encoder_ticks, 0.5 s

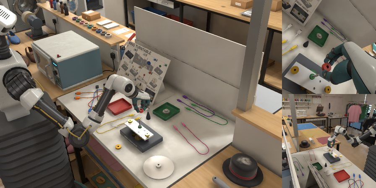R joints 29 28 110 35 -98 2, 519 -331 1041, 0 1 -100, 98 18 0, 18, tips 15 30 124, 24 63 125, 6 64 125, -10 41 57, -22 41 52. Torso joints 390. Camera -88 -1423 1955, 41 73 -55, 86 -51 -5
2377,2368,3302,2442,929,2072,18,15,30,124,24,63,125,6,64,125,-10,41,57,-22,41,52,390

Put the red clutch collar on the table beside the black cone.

2535,2197,3023,2316,998,1883,3,16,41,121,23,56,124,6,58,123,-11,42,56,-21,40,52,390
